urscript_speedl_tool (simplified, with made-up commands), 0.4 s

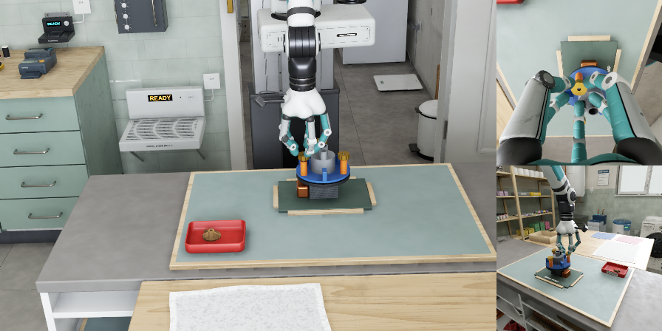R 92 688 1467, 0 100 0, 84 0 55, 32, tips 0 -24 146, 23 -8 146, 14 20 146, -14 20 146, -24 -8 146. Base. Camera 849, -2 44 90, 100 6 0

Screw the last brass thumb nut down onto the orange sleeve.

speedl(in_tool([-0.001, 0.000, -0.009, 0.00, -0.01, -1.54]), a=5)
rq_move(202)
set_thumb([0.000, 0.000, 0.000])
set_index([0.000, 0.000, 0.000])
set_middle([0.000, 0.000, 0.000])
set_ring([0.000, 0.000, 0.000])
set_little([0.000, 0.000, 0.000])
set_base([0.000, 0.000, 0.000])
